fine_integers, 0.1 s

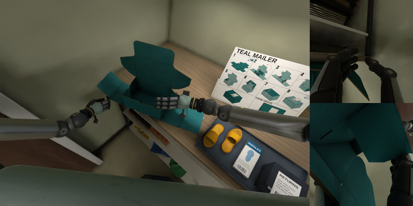R 567 2 921, 31 93 -17, -83 36 43, 126, tips 0 -83 140, 23 81 142, 0 81 143, -23 82 143. L 585 372 814, 87 -14 -46, 16 99 0, 16, tips 0 18 145, 23 -16 147, 0 -16 147, -23 -14 146. Base. Head 6 54. Camera 126 7 1481, 58 6 -82, 10 -99 0
56712,177,92146,-7470,17650,12084,12610,0,-8333,14030,2303,8068,14243,0,8089,14256,-2303,8158,14267,58550,37226,81430,1639,20490,-950,1566,0,1761,14476,2303,-1588,14670,0,-1575,14663,-2303,-1448,14642,0,0,0,1005,9508

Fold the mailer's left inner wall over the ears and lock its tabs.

56353,310,91025,-7713,17390,11736,12610,0,-8080,14152,2303,6914,14757,0,8126,14239,-2303,8148,14275,58884,36467,84711,1932,20838,-1101,2683,0,2461,14476,2303,-2288,14670,0,-2275,14663,-2303,-2448,14642,-2,-4,-2,977,9495
